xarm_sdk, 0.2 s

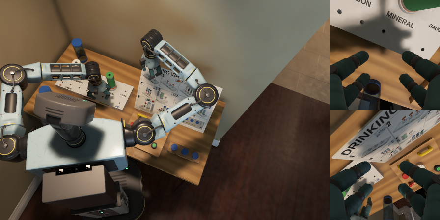R 402 -313 311, 0 0 -100, -92 -38 0, 38, tips 19 -27 131, 19 28 131, -19 27 131, -19 -27 131. L 405 -50 132, 0 0 -100, -11 -99 0, 44, tips 19 30 131, 19 -30 131, -19 -30 131, -19 30 131. Base. Camera -250 -197 1322, 40 -14 -91, -16 -98 8
right.set_servo_cartesian([402.4, -312.7, 311.1, -180.0, -0.2, -67.6])
right.set_gripper_position(292)
right.move_thumb(18.6, -27.1, 130.9)
right.move_index(18.6, 27.5, 130.8)
right.move_middle(-18.6, 27.4, 130.7)
right.move_ring(-18.6, -27.1, 131.1)
left.set_servo_cartesian([404.7, -49.9, 132.4, 180.0, 0.0, -6.4])
left.set_gripper_position(337)
left.move_thumb(19.1, 30.3, 131.1)
left.move_index(18.6, -30.1, 130.9)
left.move_middle(-18.6, -30.2, 131.0)
left.move_ring(-18.6, 30.0, 130.7)
base.move(0.0, 0.0, 0.0)

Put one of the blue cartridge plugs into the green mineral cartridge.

right.set_servo_cartesian([402.8, -311.7, 311.3, -179.9, -0.2, -67.6])
right.set_gripper_position(290)
right.move_thumb(18.4, -27.5, 130.6)
right.move_index(18.6, 27.2, 130.7)
right.move_middle(-18.6, 28.1, 130.6)
left.set_servo_cartesian([405.1, -49.0, 132.5, 180.0, 0.1, -6.4])
left.set_gripper_position(335)
left.move_thumb(18.7, 30.6, 131.0)
left.move_index(18.6, -30.3, 131.0)
left.move_middle(-18.6, -30.8, 131.0)
left.move_ring(-18.6, 30.6, 130.6)
base.move(-2.0, -3.9, -0.7)
